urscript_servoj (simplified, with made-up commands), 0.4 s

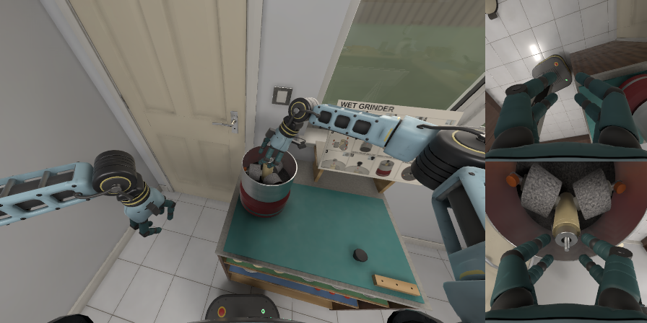R joints 95 34 -101 78 -68 65 44, 562 -92 1106, 3 40 -92, -100 10 0, 43, tips 18 -30 131, 19 29 131, -19 29 131, -19 -29 131. L joints 96 76 -103 138 -95 84 32, 335 242 1080, 0 0 -100, 86 -51 1, 26, tips 18 21 131, 19 -21 131, -19 -21 131, -19 21 131. Torso joints 844. Base. Camera 134 0 1544, 68 -1 -73, -1 -100 0
right: servoj([1.6529, 0.5946, -1.7648, 1.3647, -1.1806, 1.1424, 0.7704])
right: rq_move(157)
right: set_thumb([0.018, -0.030, 0.131])
right: set_index([0.019, 0.029, 0.131])
right: set_middle([-0.019, 0.029, 0.131])
right: set_ring([-0.019, -0.029, 0.131])
left: servoj([1.6758, 1.3249, -1.8008, 2.4052, -1.6545, 1.4607, 0.5519])
left: rq_move(196)
left: set_thumb([0.018, 0.021, 0.131])
left: set_index([0.019, -0.021, 0.131])
left: set_middle([-0.019, -0.021, 0.131])
left: set_ring([-0.019, 0.021, 0.131])
set_torso([0.844])
set_base([0.000, 0.000, 0.0000])

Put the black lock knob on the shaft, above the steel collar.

right: servoj([1.7030, 0.6208, -1.7436, 1.3964, -1.1664, 1.1914, 0.7820])
right: set_thumb([0.018, -0.029, 0.131])
right: set_index([0.019, 0.030, 0.131])
right: set_middle([-0.019, 0.028, 0.131])
left: servoj([1.6759, 1.3252, -1.8008, 2.4061, -1.6546, 1.4609, 0.5525])
left: set_middle([-0.019, -0.022, 0.131])
left: set_ring([-0.019, 0.022, 0.131])
set_base([0.000, 0.000, 0.0003])
